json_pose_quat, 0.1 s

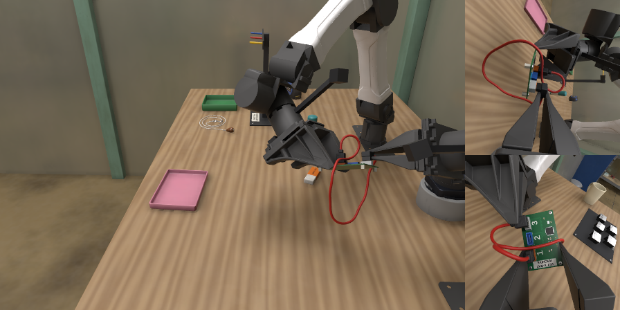R 250 102 156, -37 79 -49, 66 59 45, 49. L 193 108 177, 62 -63 -48, -2 -62 79, 7. Camera 379 618 455, 7 -87 -48, -100 -7 -2
{"right": {"position": [0.250, 0.102, 0.156], "rotation": [0.339, -0.247, -0.826, -0.377], "gripper": 0.049}, "left": {"position": [0.193, 0.108, 0.177], "rotation": [0.417, 0.848, 0.135, 0.297], "gripper": 0.007}}

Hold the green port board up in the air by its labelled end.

{"right": {"position": [0.249, 0.102, 0.157], "rotation": [0.341, -0.246, -0.825, -0.377], "gripper": 0.039}, "left": {"position": [0.193, 0.109, 0.177], "rotation": [0.416, 0.849, 0.134, 0.296], "gripper": 0.000}}
